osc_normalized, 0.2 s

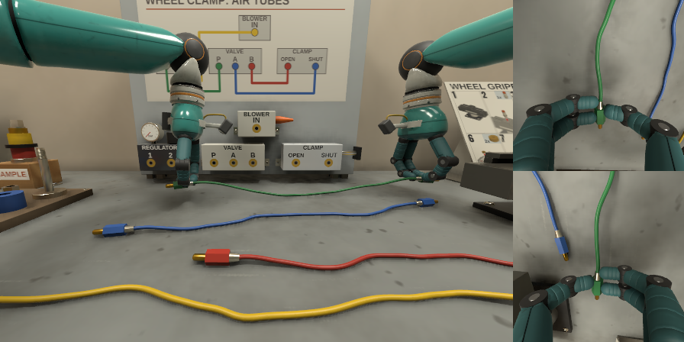R 593 -341 31, -10 -8 -99, 99 8 -11, 7, tips 0 -14 130, 12 9 131, -12 10 131. L 554 133 32, -13 5 -99, -97 -23 11, 7, tips 0 15 129, 12 -8 130, -12 -10 131. Base. Head 0 12. Camera 192 0 137, 98 0 -21, 0 -100 0

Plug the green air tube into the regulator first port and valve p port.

[-0.021, 0.195, 0.180, 0.046, -0.054, 0.138, 1.00, 0.000, 0.007, -0.006, 0.000, -0.014, -0.001, 0.000, -0.012, -0.005, 0.020, 0.058, 0.209, -0.023, -0.040, -0.277, 1.00, 0.000, -0.009, 0.000, 0.000, 0.000, 0.000, 0.000, 0.006, -0.005, 0.000, 0.000, 0.000, 0.000, 0.000]
